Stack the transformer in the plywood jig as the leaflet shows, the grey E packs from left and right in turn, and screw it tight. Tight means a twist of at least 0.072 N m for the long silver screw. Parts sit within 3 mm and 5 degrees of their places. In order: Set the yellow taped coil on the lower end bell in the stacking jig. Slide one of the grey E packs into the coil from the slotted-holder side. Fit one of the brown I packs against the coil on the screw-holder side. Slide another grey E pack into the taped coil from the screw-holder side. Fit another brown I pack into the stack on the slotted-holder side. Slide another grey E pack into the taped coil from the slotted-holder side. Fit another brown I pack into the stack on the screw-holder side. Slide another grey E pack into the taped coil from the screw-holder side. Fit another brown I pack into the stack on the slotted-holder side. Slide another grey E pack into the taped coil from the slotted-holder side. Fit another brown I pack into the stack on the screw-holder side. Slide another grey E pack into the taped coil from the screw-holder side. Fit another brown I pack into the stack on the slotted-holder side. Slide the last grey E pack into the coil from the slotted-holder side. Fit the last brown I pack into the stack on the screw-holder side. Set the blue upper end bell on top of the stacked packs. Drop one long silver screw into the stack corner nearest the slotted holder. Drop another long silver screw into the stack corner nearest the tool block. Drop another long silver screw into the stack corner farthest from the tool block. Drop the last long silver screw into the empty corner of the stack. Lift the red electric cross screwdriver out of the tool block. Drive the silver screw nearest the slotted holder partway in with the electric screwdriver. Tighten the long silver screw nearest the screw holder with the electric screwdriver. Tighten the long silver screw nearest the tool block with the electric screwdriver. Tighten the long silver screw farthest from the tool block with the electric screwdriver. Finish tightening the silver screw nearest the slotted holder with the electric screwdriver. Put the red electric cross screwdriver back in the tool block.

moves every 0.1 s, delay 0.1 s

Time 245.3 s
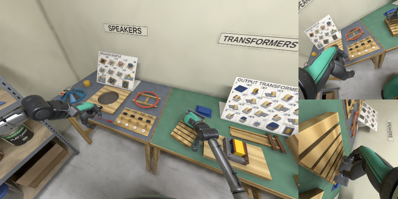C542 R569643360550561561422500563025t515518624i515575626m506543574r490540566l479539560e573604234 L441603329518598496474501403026t515482625i515425626m506457574r490460566l478461560e377556238 E500542

R500500500
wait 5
R501500500
hold
hold
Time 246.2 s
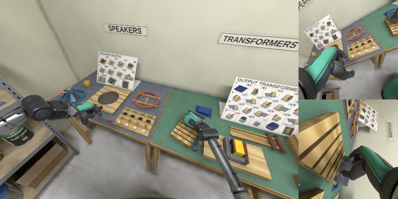C542 R570643360550561561422500563025t515518624i515575626m506543574r490540566l479539560e574604234 L441603329518598496474501403026t515482625i515425626m506457574r490460566l478461560e377556238 E500542

hold
R501500501
R502502502
R504504505
R506506507
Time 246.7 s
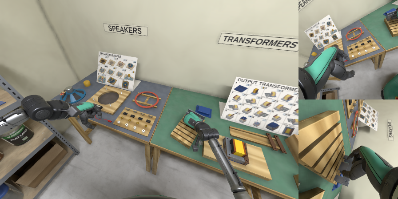C542 R571644361550561562422500563025t515518624i515575626m506543574r490540566l479539560e574604235 L441603329518598496474501403026t515482625i515425626m506457574r490460566l478461560e377556238 E500542

R508507508501500500500
R508506508
R507503507
R505501505
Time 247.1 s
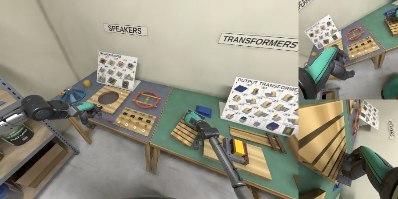C542 R574646364550560562422500563025t515518624i515575626m506543574r490540566l479539560e577603239 L441603329518598496474501403026t515482625i515425626m506457574r490460566l478461560e377556238 E500542

R503501503
R502500502
R501500501
hold
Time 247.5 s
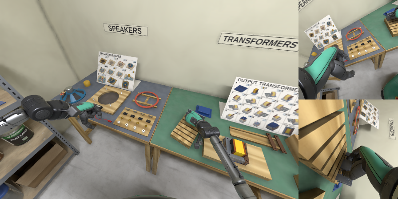C542 R575647365550560562422500563025t515519624i515575626m506543574r490540566l479539560e577603240 L441603329518598496474501403026t515482625i515425626m506457574r490460566l478461560e377556238 E500542

hold
Rt500501500i500499500
Rt500505500i500494500
hold
Rt500505500i500494500
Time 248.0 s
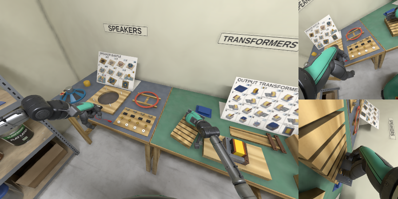C542 R575647365550560562422500563021t515521624i515572626m506543574r490540566l479539560e577603240 L441603329518598496474501403026t515482625i515425626m506457574r490460566l478461560e377556238 E500542

Ri500494498
Rt501513497i502486496m500500498r500500497l500500498
Rt502522494i503478493m500500497
Rt502523494i503478494m500500497r500500497l501500497
Rt502523494i503478494m500500497r500500497
Rm500500497r500500497l501500497
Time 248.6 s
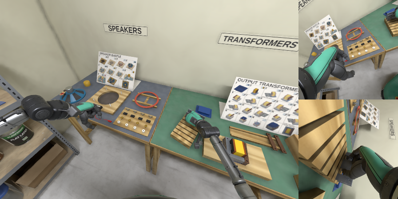C542 R575647365550560562422500563019t515523624i515570625m506543571r490540563l479539557e577603240 L441603329518598496474501403026t515482625i515425626m506457574r490460566l478461560e377556238 E500542

Ri503478493m500500497r500500497
Rm500500497r500500497l500500498
R500498500t501521494i502479494m500500497r500501497l500500498
R500496500i502480494m500500497l500500498
